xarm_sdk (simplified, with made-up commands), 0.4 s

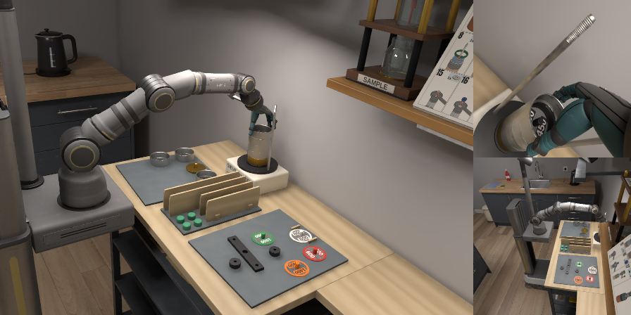R 695 -9 1052, 0 -1 -100, 100 -1 0, 76, tips 12 -6 104, 20 83 105, 5 82 105. Base. Camera -255 -1155 1663, 54 72 -44, 82 -56 8
arm.set_servo_cartesian([694.5, -8.6, 1051.9, 180.0, 0.4, 89.2])
arm.set_gripper_position(799)
arm.move_thumb(12.1, -5.8, 104.4)
arm.move_index(20.4, 82.7, 105.2)
arm.move_middle(5.3, 82.5, 105.3)
base.move(0.0, 0.0, 0.0)

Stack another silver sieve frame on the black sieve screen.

arm.set_servo_cartesian([693.8, -9.4, 1063.8, 180.0, 0.2, 89.1])
arm.set_gripper_position(850)
arm.move_thumb(13.0, -10.8, 103.2)
arm.move_index(19.5, 88.7, 104.2)
arm.move_middle(5.3, 89.1, 105.3)
base.move(0.1, 0.0, 0.0)
